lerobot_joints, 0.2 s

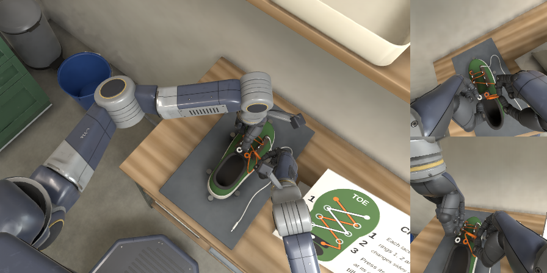R joints 46 62 -77 107 47 -63 75, 529 -54 183, 5 58 -81, 99 -12 -2, 0, tips 18 37 107, 19 52 108, 7 45 62, -11 43 56, -22 42 51. L joints 8 83 -68 63 72 -100 63, 531 -4 196, -52 -18 -84, -83 -14 54, 5, tips 18 -32 106, 18 -61 108, 6 -43 74, -10 -40 66, -22 -39 59. Torso joints 566. Base. Camera 197 -62 1011, 32 18 -93, 62 -78 6
{"right_j1.pos": 45.7, "right_j2.pos": 61.9, "right_j3.pos": -77.4, "right_j4.pos": 107.1, "right_j5.pos": 46.7, "right_j6.pos": -63.4, "right_j7.pos": 74.9, "right_grip.pos": 0, "right_thumb_x.pos": 17.6, "right_thumb_y.pos": 37.4, "right_thumb_z.pos": 106.7, "right_index_x.pos": 19.0, "right_index_y.pos": 52.1, "right_index_z.pos": 107.9, "right_middle_x.pos": 6.8, "right_middle_y.pos": 45.5, "right_middle_z.pos": 62.4, "right_ring_x.pos": -10.6, "right_ring_y.pos": 43.0, "right_ring_z.pos": 56.0, "right_little_x.pos": -22.2, "right_little_y.pos": 41.5, "right_little_z.pos": 51.1, "left_j1.pos": 7.8, "left_j2.pos": 83.2, "left_j3.pos": -68.0, "left_j4.pos": 62.7, "left_j5.pos": 71.6, "left_j6.pos": -100.1, "left_j7.pos": 63.4, "left_grip.pos": 5, "left_thumb_x.pos": 17.6, "left_thumb_y.pos": -32.4, "left_thumb_z.pos": 106.5, "left_index_x.pos": 17.9, "left_index_y.pos": -61.3, "left_index_z.pos": 108.2, "left_middle_x.pos": 6.2, "left_middle_y.pos": -43.1, "left_middle_z.pos": 74.3, "left_ring_x.pos": -10.0, "left_ring_y.pos": -40.5, "left_ring_z.pos": 66.0, "left_little_x.pos": -21.6, "left_little_y.pos": -39.0, "left_little_z.pos": 59.2, "t1.pos": 565.7, "forward.pos": 0.0, "left.pos": 0.0, "turn_left.pos": 0.0}

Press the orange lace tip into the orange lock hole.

{"right_j1.pos": 44.6, "right_j2.pos": 61.2, "right_j3.pos": -77.5, "right_j4.pos": 106.3, "right_j5.pos": 45.7, "right_j6.pos": -61.6, "right_j7.pos": 75.1, "right_grip.pos": 1, "right_thumb_x.pos": 17.6, "right_thumb_y.pos": 42.4, "right_thumb_z.pos": 104.2, "right_index_x.pos": 19.9, "right_index_y.pos": 46.5, "right_index_z.pos": 104.2, "right_middle_x.pos": 6.8, "right_middle_y.pos": 45.5, "right_middle_z.pos": 62.3, "right_ring_x.pos": -9.9, "right_ring_y.pos": 42.4, "right_ring_z.pos": 56.4, "right_little_x.pos": -21.0, "right_little_y.pos": 41.5, "right_little_z.pos": 51.4, "left_j1.pos": 7.4, "left_j2.pos": 83.3, "left_j3.pos": -68.0, "left_j4.pos": 62.4, "left_j5.pos": 71.6, "left_j6.pos": -100.1, "left_j7.pos": 63.5, "left_grip.pos": 5, "left_thumb_x.pos": 17.5, "left_thumb_y.pos": -32.0, "left_thumb_z.pos": 105.8, "left_index_x.pos": 17.8, "left_index_y.pos": -61.0, "left_index_z.pos": 108.2, "left_middle_x.pos": 6.2, "left_middle_y.pos": -43.1, "left_middle_z.pos": 74.4, "left_ring_x.pos": -10.0, "left_ring_y.pos": -40.5, "left_ring_z.pos": 66.2, "left_little_x.pos": -21.0, "left_little_y.pos": -39.3, "left_little_z.pos": 58.4, "t1.pos": 565.4, "forward.pos": 0.0, "left.pos": -0.1, "turn_left.pos": 0.0}
